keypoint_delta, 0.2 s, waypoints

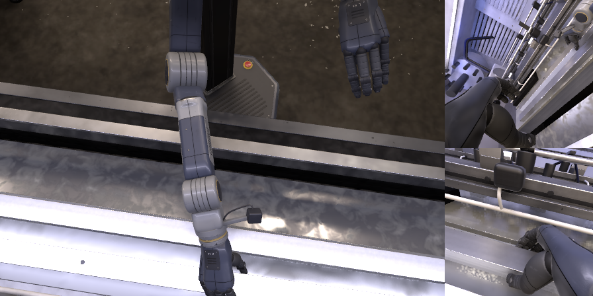R 50 910 25, 44 86 -26, -20 -19 -96, 46, tips 14 16 124, 20 77 126, 4 77 126, -13 77 122, -28 86 110. L 262 647 394, 37 87 -34, 14 31 94, 77, tips 15 -1 124, 21 -93 126, 4 -93 125, -13 -93 121, -27 -90 109. Camera 1988, 1 94 35, 100 -1 0

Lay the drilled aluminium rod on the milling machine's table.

R502503503499503501496500492t499497500i500501500m500502500r500502500l500501500 L501499501500502503499500495t500501500i500500500m500499500r500500501l499497499
